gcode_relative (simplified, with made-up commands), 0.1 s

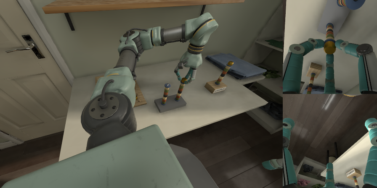R 451 -34 227, 0 0 -100, 0 100 0, 142, tips 0 -82 147, 71 41 147, -71 41 147. L 440 408 196, 0 0 -100, -77 64 0, 27, tips 0 21 146, 19 -11 146, -19 -11 146. Base. Head 67 46. Camera 56 77 551, 26 64 -72, 92 -38 0

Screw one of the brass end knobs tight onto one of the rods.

T2 G91 G1 X0.6 Y-0.7 Z-0.9 A0.0 B0.0 C-7.5 S19.6
T2 M100 (thumb) 0.0 -2.9 0.0
T2 M100 (index) -2.0 1.2 0.1
T2 M100 (middle) 2.0 1.1 0.1
